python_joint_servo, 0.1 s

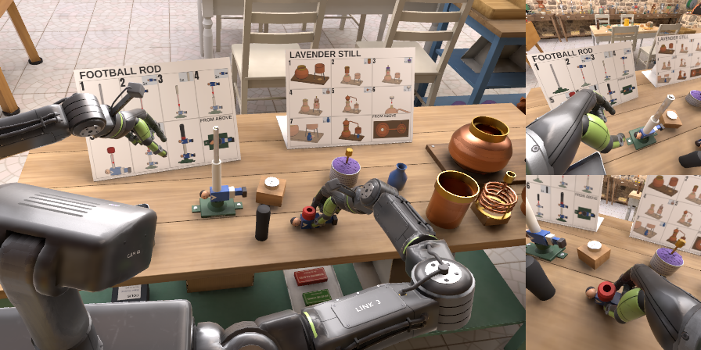R joints -53 102 40 86 128 -41 -5, 502 -426 806, -1 45 -89, 100 2 0, 9, tips 15 30 124, 16 64 125, 7 44 69, -10 40 61, -21 40 55. L joints 113 22 -93 89 81 -55 93, 561 -60 1000, 3 -59 -81, -100 -8 2, 25, tips 15 -19 124, 15 -75 125, 6 -44 74, -10 -40 66, -22 -39 60. Torso joints 243. Base. Camera -266 -178 1609, 76 -11 -65, -9 -99 6
right.servo_j([-0.920, 1.778, 0.702, 1.503, 2.242, -0.708, -0.089])
right.gripper.move(0.009)
right.move_thumb(0.015, 0.030, 0.124)
right.move_index(0.016, 0.064, 0.125)
right.move_middle(0.007, 0.044, 0.069)
right.move_ring(-0.010, 0.040, 0.061)
right.move_little(-0.021, 0.040, 0.055)
left.servo_j([1.964, 0.393, -1.628, 1.558, 1.411, -0.968, 1.618])
left.gripper.move(0.025)
left.move_thumb(0.015, -0.019, 0.124)
left.move_index(0.015, -0.075, 0.125)
left.move_middle(0.006, -0.044, 0.074)
left.move_ring(-0.010, -0.040, 0.066)
left.move_little(-0.022, -0.039, 0.060)
torso.move(0.243)
base.move(0.000, 0.000, 0.000)

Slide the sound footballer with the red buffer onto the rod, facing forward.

right.servo_j([-0.913, 1.777, 0.701, 1.505, 2.237, -0.714, -0.084])
right.gripper.move(0.000)
right.move_thumb(0.017, 0.051, 0.117)
right.move_index(0.019, 0.041, 0.117)
right.move_middle(0.007, 0.044, 0.067)
right.move_ring(-0.010, 0.040, 0.059)
right.move_little(-0.020, 0.041, 0.054)
left.move_thumb(0.015, -0.018, 0.124)
left.move_middle(0.006, -0.043, 0.074)
left.move_little(-0.021, -0.039, 0.060)
